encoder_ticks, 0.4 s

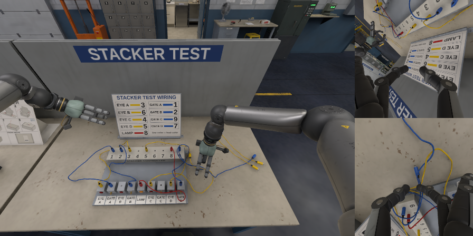R joints 81 32 -104 95 -68 -8 -14, 507 -138 114, 0 6 -100, -97 24 2, 13, tips 0 -18 144, 23 99 132, 0 13 144, -23 101 131. L joints 79 64 -78 69 -69 40 -22, 615 365 314, 22 -72 -65, 61 62 -49, 23, tips 0 21 145, 23 -102 129, 0 -19 147, -23 -99 133. Torso joints 919. Base. Head 0 45. Camera 137 2 788, 70 0 -71, 0 -100 0
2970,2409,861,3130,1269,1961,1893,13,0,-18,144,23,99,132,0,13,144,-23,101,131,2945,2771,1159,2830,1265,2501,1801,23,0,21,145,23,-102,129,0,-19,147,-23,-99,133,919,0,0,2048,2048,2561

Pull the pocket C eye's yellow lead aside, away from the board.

2918,2357,846,3118,1269,1904,1986,19,0,-19,145,23,102,129,0,18,146,-23,101,130,2944,2771,1160,2831,1266,2500,1803,23,0,21,145,23,-102,129,0,-20,147,-23,-102,129,919,0,0,2048,2048,2561
